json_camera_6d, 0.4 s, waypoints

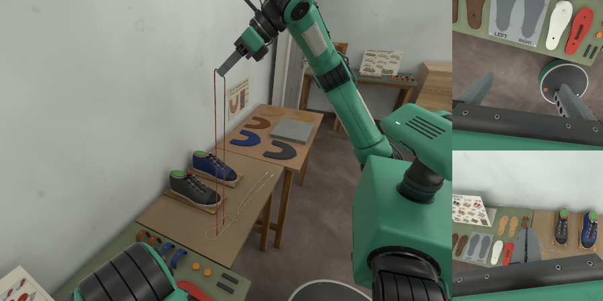R -8 -203 581, -69 54 49, 18 -52 83, 1. L -94 316 344, 2 84 54, 40 -50 76, 110. Base. Camera 817, -2 -84 -54
{"right": {"position": [-0.008, -0.203, 0.581], "rotation": [-0.706, -0.660, -0.258, 0.181, -0.520, 0.835], "gripper": 0.001}, "left": {"position": [-0.094, 0.316, 0.344], "rotation": [-0.914, -0.202, 0.351, 0.405, -0.505, 0.762], "gripper": 0.110}, "base": [0.000, 0.000, 0.000]}

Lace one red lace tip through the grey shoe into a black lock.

{"right": {"position": [0.019, -0.240, 0.637], "rotation": [-0.697, -0.680, -0.228, 0.235, -0.517, 0.823], "gripper": 0.000}, "left": {"position": [-0.094, 0.316, 0.344], "rotation": [-0.914, -0.204, 0.351, 0.405, -0.503, 0.763], "gripper": 0.110}, "base": [0.000, 0.000, 0.000]}
